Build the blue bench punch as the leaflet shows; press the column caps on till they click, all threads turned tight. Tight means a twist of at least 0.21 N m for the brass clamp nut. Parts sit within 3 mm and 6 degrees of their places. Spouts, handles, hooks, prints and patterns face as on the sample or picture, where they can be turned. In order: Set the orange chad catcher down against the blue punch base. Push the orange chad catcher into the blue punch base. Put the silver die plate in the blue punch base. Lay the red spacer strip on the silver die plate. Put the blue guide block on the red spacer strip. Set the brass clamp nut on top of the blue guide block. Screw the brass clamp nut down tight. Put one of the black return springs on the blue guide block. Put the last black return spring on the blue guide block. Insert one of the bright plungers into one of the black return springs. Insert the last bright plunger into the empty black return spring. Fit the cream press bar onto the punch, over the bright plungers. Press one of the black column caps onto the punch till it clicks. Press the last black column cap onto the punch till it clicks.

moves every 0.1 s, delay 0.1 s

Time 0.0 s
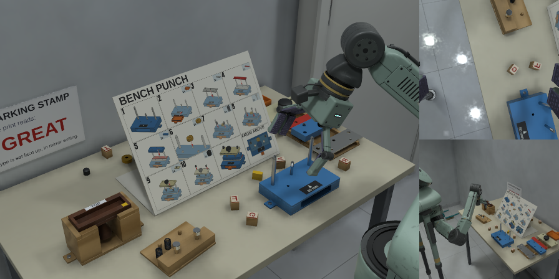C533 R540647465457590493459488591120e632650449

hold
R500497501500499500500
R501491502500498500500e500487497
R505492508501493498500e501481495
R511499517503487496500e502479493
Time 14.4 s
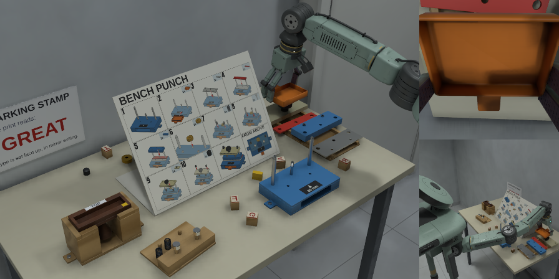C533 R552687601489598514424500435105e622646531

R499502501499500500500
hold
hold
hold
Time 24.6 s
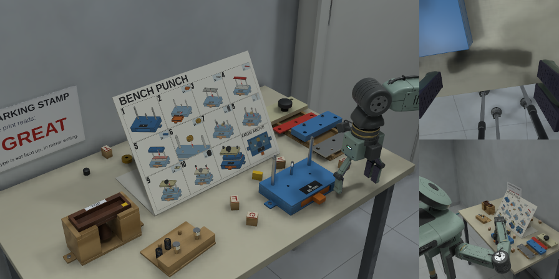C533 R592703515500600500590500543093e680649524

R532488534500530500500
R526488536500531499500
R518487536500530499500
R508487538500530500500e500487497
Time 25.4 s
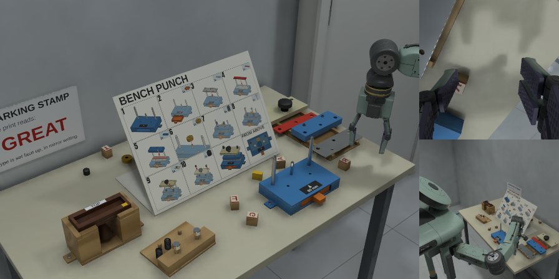C533 R602692545500600499591500459066e689641517

R473488538501528500500e465489515
R475490534501524500500e468490512
R479492527501520500500e473492509
R486499518501514500500
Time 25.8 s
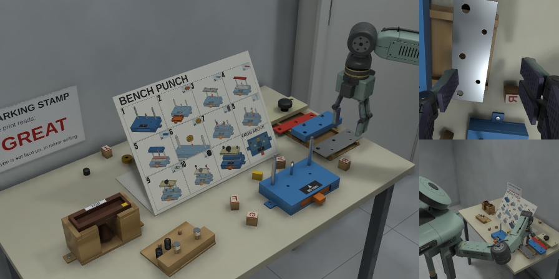C533 R592688560500600499570499428066e676636523

R492504509501507500500
R497505504
hold
hold
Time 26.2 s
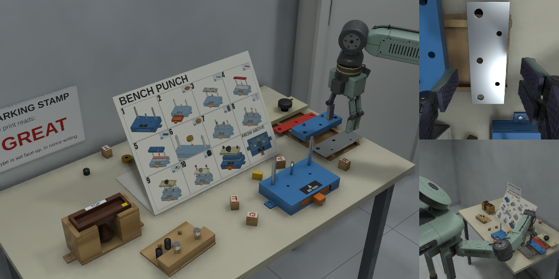C533 R590689564500600500562500422066e670636525

hold
R500506500
R499514500
R499523499
R499527499e503512502
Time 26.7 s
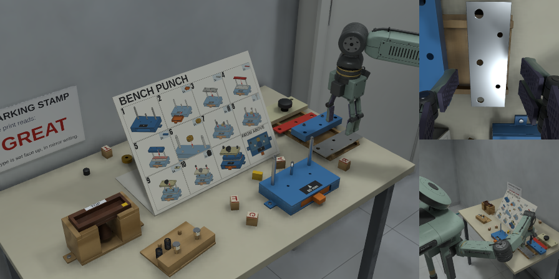C533 R590691564500600500562500422066e671637525

R500525500e503510501
R500519500e502508501
R500514500e503506500
R500510500
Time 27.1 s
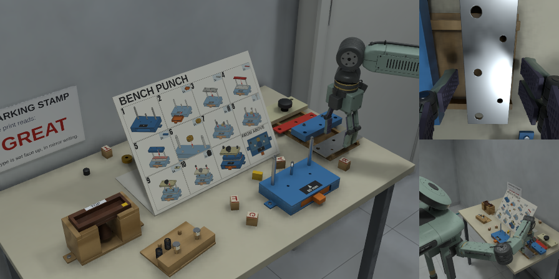C533 R589701564500600500563500422066e671642526

R500506500
hold
hold
R500500500500500501479
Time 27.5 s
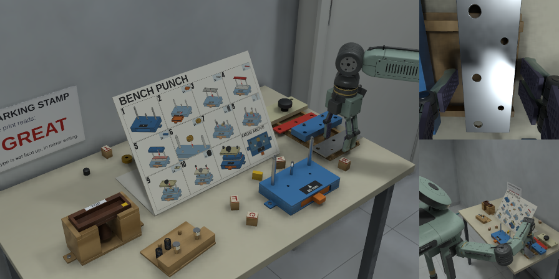C533 R589704564500600500563500422067e671643526

hold
hold
hold
hold
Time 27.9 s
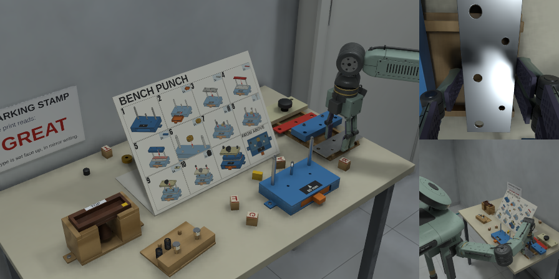C533 R589704564500600500563501422057e672643526

hold
hold
hold
hold
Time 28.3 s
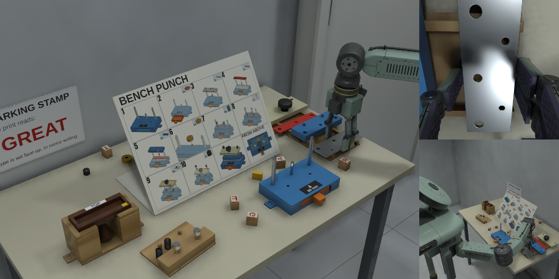C533 R589704564500600500563501422057e672643526

hold
R500493500
R500485500
R500471500
R499460498e495480497
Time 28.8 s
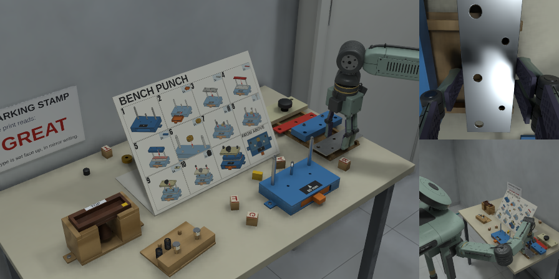C533 R589701564499600500563500422057e672642526

R493454492e492475496
R487455485e489475496
R479461475e485478498
R474469468e483481499
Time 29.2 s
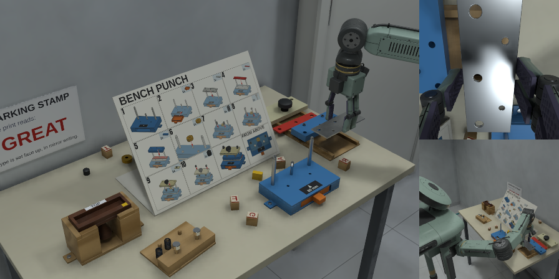C533 R587684561500600500563501422057e669634525

R469475463e480484500
R468480461e477485500
R467485460e475487500
R467490460e474488500
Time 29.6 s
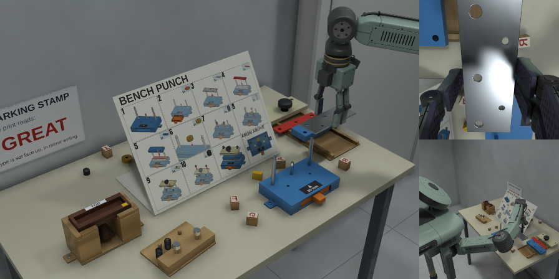C533 R575674547500600501562501422057e661626524

R466496460e473494502
R466501459e469507507
R469504462e470511508
R473505468e473506504
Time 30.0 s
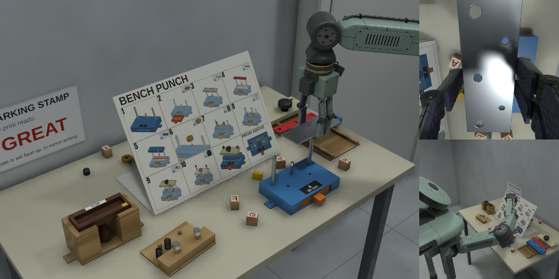C533 R561672530500600501563501422057e650624525

R483506479
R491508488
R497505497
R499502499
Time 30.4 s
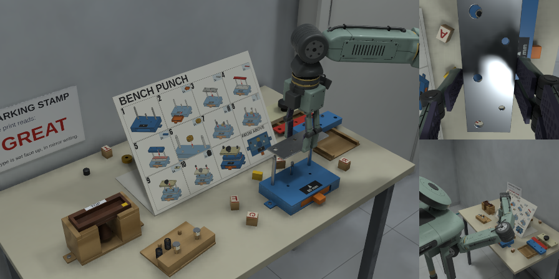C533 R553674520500600501563501422057e642626527

hold
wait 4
R500499501
hold
hold
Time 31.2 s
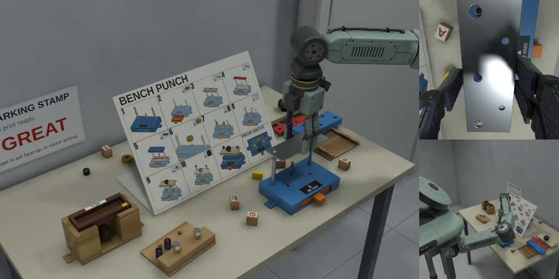C533 R553675520500600500563501422057e642627527

hold
R501503499500501500500
R502508499
R502510499
R501509500
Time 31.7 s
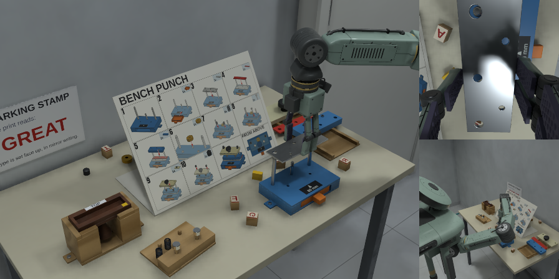C533 R553677520500600500562501421057e642628527

R500507500
R500505500
hold
hold
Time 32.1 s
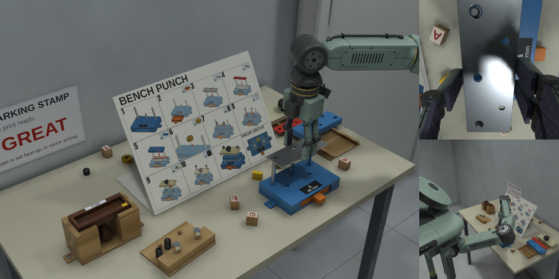C533 R553680520500600500562500421057e643630528

hold
R500505500e501500500
R500512500e501502501
R500520500e501507503
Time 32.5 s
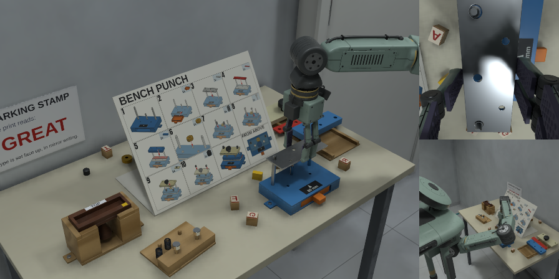C533 R553682520500600500562500421057e643630528

R501525500e501511504
R501528500e501513504
R500526500e500511503
R500522500
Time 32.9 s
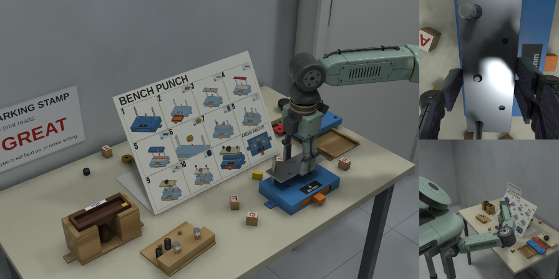C533 R553692520500600500562500421057e643634529

R500517500
R500511499
R500506499
hold
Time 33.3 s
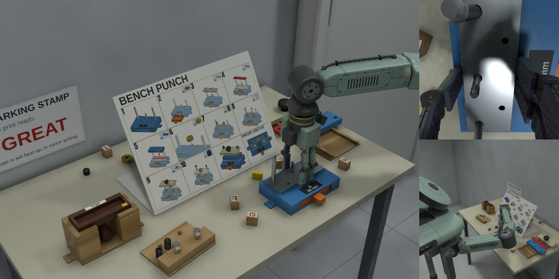C533 R553699520500600500562501421057e643637530

R500501500500500500512
hold
hold
hold
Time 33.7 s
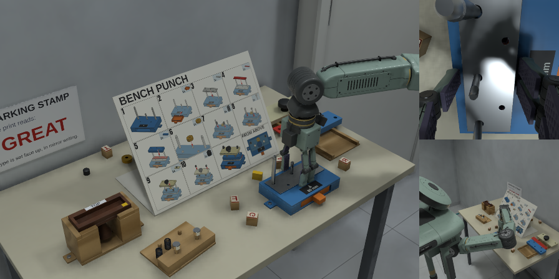C533 R553700520500600500562501422066e643638530

hold
hold
R501493500
R501484500
R500471500e500486496
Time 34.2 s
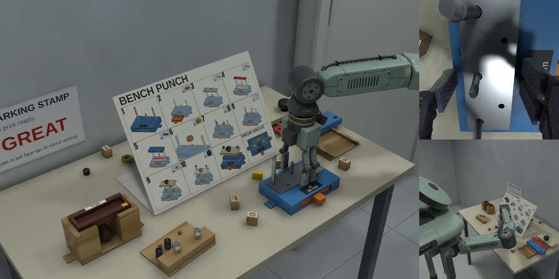C533 R553698520500600500562501421069e643637530

R499461502e499480494
R501454507e500479493
R502454515500500500467e501482494
R504464528e502488496
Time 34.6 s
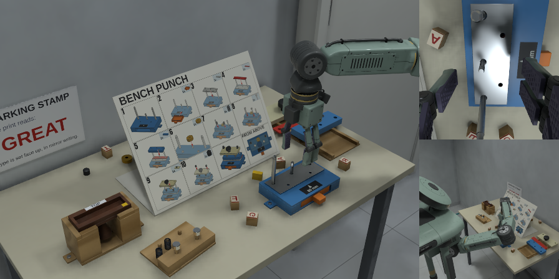C533 R553682522499600500562501421069e643631528

R505476540500501500500e502494498
R507492549e502503501
R508502553500501499500e501507502
R508507554e499509503
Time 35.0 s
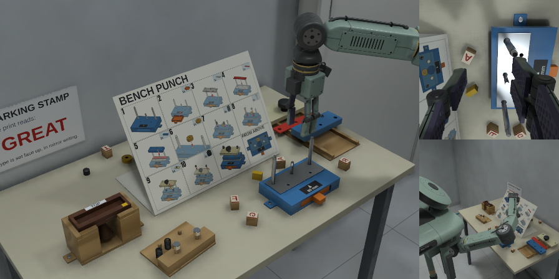C533 R556673538499600500561500421044e644628527

R508508555501501500500e496510504
R508509555501502500500e493511504
R508509554e490509503
R508509555501501500500e487508502
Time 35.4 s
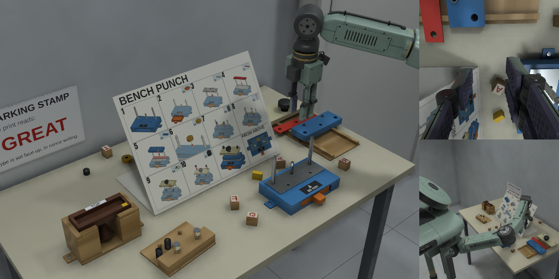C533 R559676560500600499560499420036e643632529

R507509554501501500500e481508502
R507509552e478509501
R506510549501501500500e475510500
R505514538
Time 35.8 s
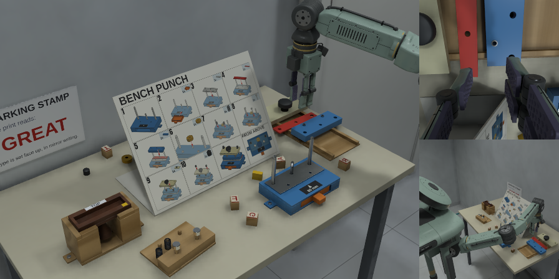C533 R562680582500600499559499419036e635636530

R503518525
R501519512
R501516505
R500509501
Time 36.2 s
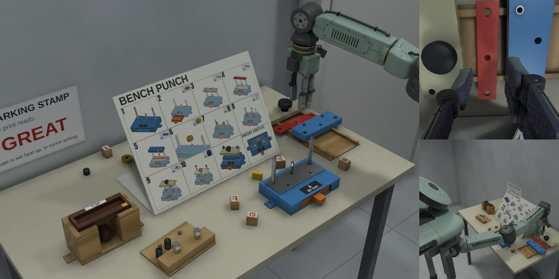C533 R564687591500600499558499419036e628640530

R500504501
hold
hold
R499505500
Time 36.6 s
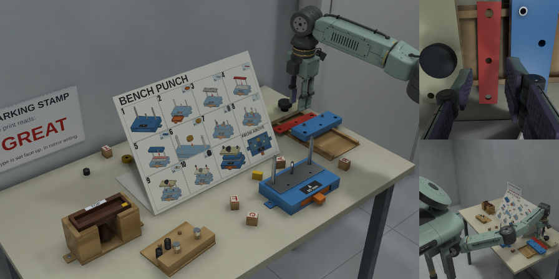C533 R564688591500600500558500419036e629641530

R499511500
R498519501
R498521502
R499520501
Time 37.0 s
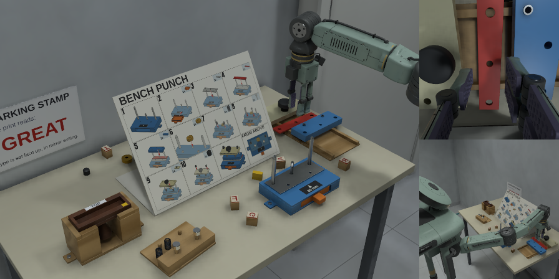C533 R563694591500600500558500419036e629644531

R500517500e504506501
R500515500e502503501
R500512500500501500503
R500507499
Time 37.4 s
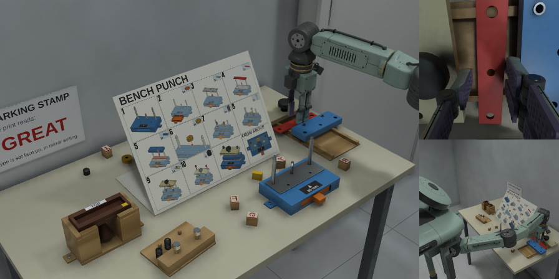C533 R563700592500600500558500419036e630647532

R501503499
R501501499
R500502499
R500504500
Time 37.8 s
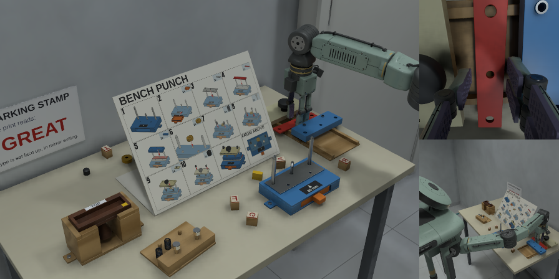C533 R563702591500600500558500418038e631647532

R500506500
hold
hold
R500500500500500500482
